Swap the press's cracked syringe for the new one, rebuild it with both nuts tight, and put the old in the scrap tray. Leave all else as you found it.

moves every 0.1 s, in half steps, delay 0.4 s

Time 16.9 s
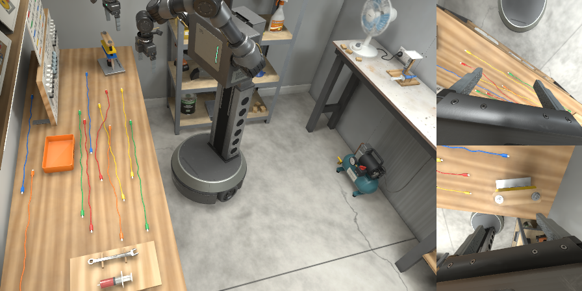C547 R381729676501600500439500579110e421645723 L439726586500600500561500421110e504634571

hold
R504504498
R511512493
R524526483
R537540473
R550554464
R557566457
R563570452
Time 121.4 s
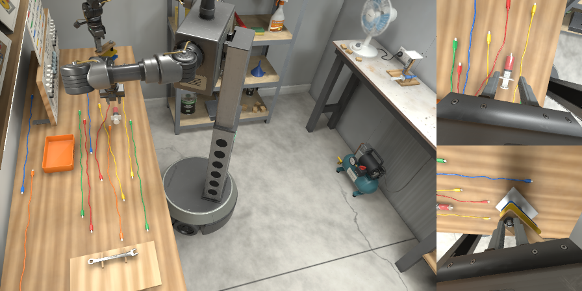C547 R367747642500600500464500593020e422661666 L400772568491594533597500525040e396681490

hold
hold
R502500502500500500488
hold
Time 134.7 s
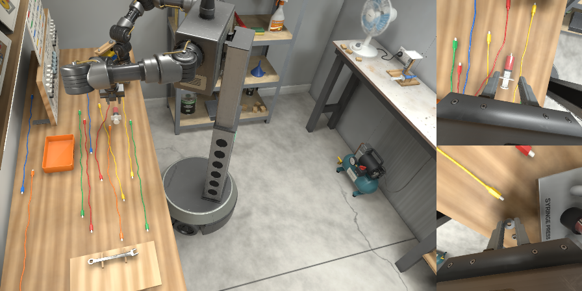C547 R400796639501600500408500539022e424690680 L400772568491594533597500525040e396681490

hold
hold
hold
R500488500
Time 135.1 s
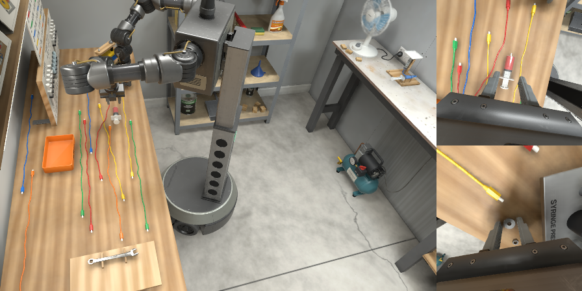C547 R400798639500600500408500539032e424691681 L400772568491594533597500525040e396681490

R500472502500500500503
R497448504
R495426507
R491408511e504428518
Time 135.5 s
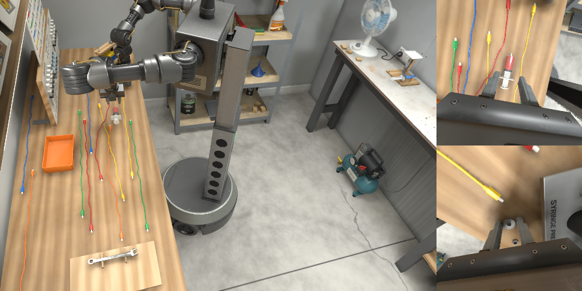C547 R400797638500600500408500539032e424691681 L400772568491594533597500525040e396681490

R490398515e506418519
R486396518
R484394518
R484398520
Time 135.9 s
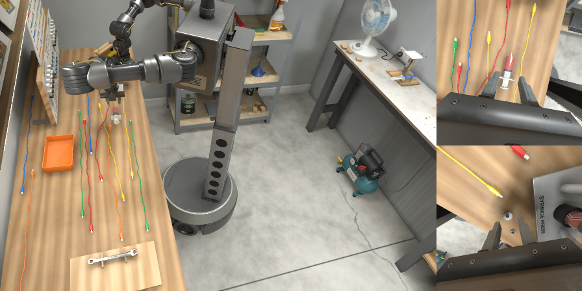C547 R399783640500600500408500539035e425681684 L400772568491594533597500525040e396681490

R483396522
R478400531e523428509
R471406540
R458424553
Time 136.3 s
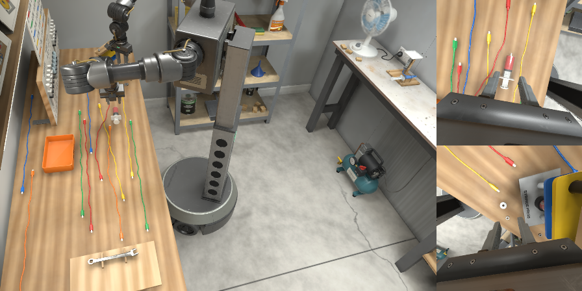C547 R396762643500600500408500539035e427665688 L400773568491594533597500525040e396680490

R445442565
R444472571
R447488565
R462498549
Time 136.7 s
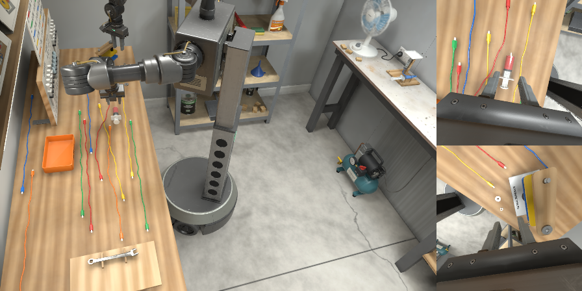C547 R389742651500600500408500539035e432652691 L400772568491594533597500525040e396681490

R477500529
R490500513
hold
hold
